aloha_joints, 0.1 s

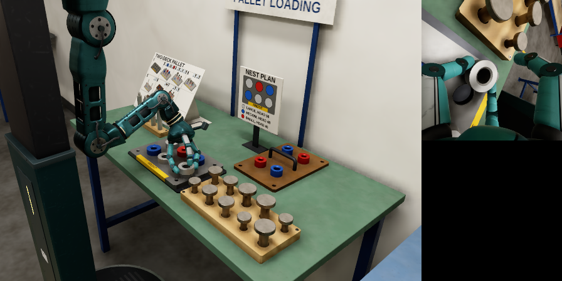R joints 2 -13 127 -28 -89 152, 283 -153 888, -31 -62 -72, -92 2 38, 67, tips 0 -41 152, 43 25 153, -30 17 158. Torso joints 712. Base. Camera -387 -977 1511, 62 65 -45, 73 -68 1
[0.038, -0.235, 2.223, -0.497, -1.548, 2.655, 0.45, 0.000, -0.041, 0.152, 0.043, 0.025, 0.153, -0.030, 0.017, 0.158, 0.712, 0.000, 0.000, 0.000]

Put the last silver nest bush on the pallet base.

[0.036, -0.233, 2.216, -0.496, -1.542, 2.658, 0.35, 0.000, -0.034, 0.150, 0.043, 0.025, 0.153, -0.021, 0.012, 0.155, 0.712, 0.000, 0.000, 0.000]
